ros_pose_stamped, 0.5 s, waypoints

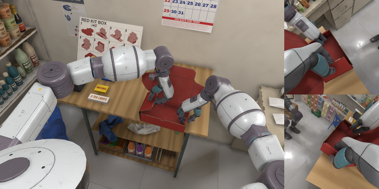R 778 -325 851, 0 -21 -98, -5 98 -21, 5, tips 30 72 142, 30 98 154, 6 97 155. L 792 -117 926, 2 53 -85, 3 84 53, 3, tips 22 -44 153, 29 -68 153, 6 -67 155. Base. Camera 75 -253 1720, 67 18 -72, 28 -96 2
right_pose: {position: {x: 0.7785, y: -0.3254, z: 0.8508}, orientation: {x: 0.027, y: -0.994, z: 0.103, w: 0.001}}
right_gripper: {position: 0.0051}
right_thumb: {thumb_x: 0.0301, thumb_y: 0.0720, thumb_z: 0.1416}
right_index: {index_x: 0.0302, index_y: 0.0984, index_z: 0.1542}
right_middle: {middle_x: 0.0057, middle_y: 0.0966, middle_z: 0.1552}
left_pose: {position: {x: 0.7916, y: -0.1168, z: 0.9260}, orientation: {x: 0.018, y: 0.960, z: 0.278, w: 0.005}}
left_gripper: {position: 0.0030}
left_thumb: {thumb_x: 0.0216, thumb_y: -0.0444, thumb_z: 0.1534}
left_index: {index_x: 0.0292, index_y: -0.0682, index_z: 0.1533}
left_middle: {middle_x: 0.0059, middle_y: -0.0674, middle_z: 0.1553}
base: {forward: 0.0000, left: 0.0000, turn_left: 0.000}

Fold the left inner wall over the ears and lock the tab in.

right_pose: {position: {x: 0.7790, y: -0.3296, z: 0.8348}, orientation: {x: 0.024, y: -0.992, z: 0.123, w: 0.005}}
right_gripper: {position: 0.0000}
right_thumb: {thumb_x: 0.0317, thumb_y: 0.0926, thumb_z: 0.1262}
right_index: {index_x: 0.0300, index_y: 0.0857, index_z: 0.1535}
right_middle: {middle_x: 0.0060, middle_y: 0.0881, middle_z: 0.1552}
left_pose: {position: {x: 0.7943, y: -0.1037, z: 0.9387}, orientation: {x: 0.020, y: 0.991, z: 0.131, w: 0.004}}
left_gripper: {position: 0.0253}
left_thumb: {thumb_x: 0.0216, thumb_y: -0.0339, thumb_z: 0.1525}
left_index: {index_x: 0.0292, index_y: -0.0817, index_z: 0.1542}
left_middle: {middle_x: 0.0059, middle_y: -0.0821, middle_z: 0.1542}
